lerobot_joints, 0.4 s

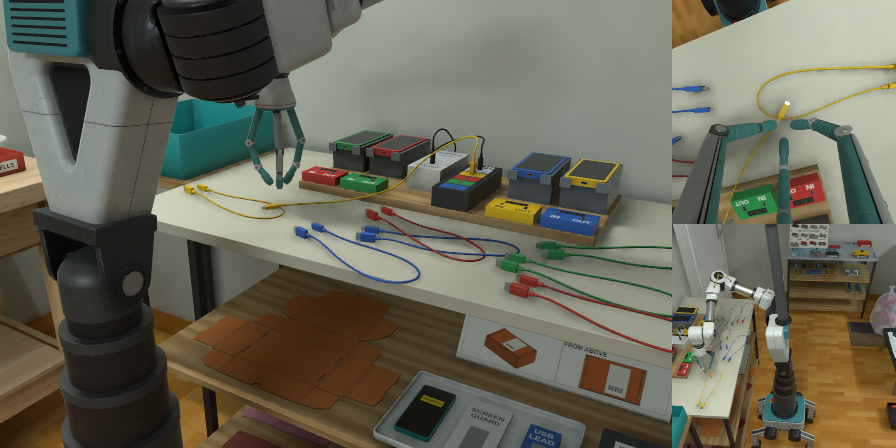R joints 113 16 -109 118 98 -70 55, 472 69 56, 0 0 -100, 73 68 0, 24, tips 0 -19 200, 16 9 200, -16 9 199. Torso joints 275. Base. Camera -412 -649 403, 78 51 -36, 55 -84 0
{"j1.pos": 113.1, "j2.pos": 15.6, "j3.pos": -109.0, "j4.pos": 117.8, "j5.pos": 98.3, "j6.pos": -70.3, "j7.pos": 54.9, "grip.pos": 13, "thumb_x.pos": 0.0, "thumb_y.pos": -18.5, "thumb_z.pos": 199.6, "index_x.pos": 15.7, "index_y.pos": 9.1, "index_z.pos": 199.6, "middle_x.pos": -15.5, "middle_y.pos": 8.8, "middle_z.pos": 199.2, "t1.pos": 274.7, "forward.pos": 0.0, "left.pos": 0.0, "turn_left.pos": 0.0}

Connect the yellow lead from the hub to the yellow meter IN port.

{"j1.pos": 113.6, "j2.pos": 18.7, "j3.pos": -112.6, "j4.pos": 125.6, "j5.pos": 89.6, "j6.pos": -63.8, "j7.pos": 94.4, "grip.pos": 12, "thumb_x.pos": 0.0, "thumb_y.pos": -17.4, "thumb_z.pos": 199.8, "index_x.pos": 15.3, "index_y.pos": 8.2, "index_z.pos": 199.6, "middle_x.pos": -14.7, "middle_y.pos": 8.1, "middle_z.pos": 199.4, "t1.pos": 273.8, "forward.pos": 0.0, "left.pos": 0.0, "turn_left.pos": 0.0}
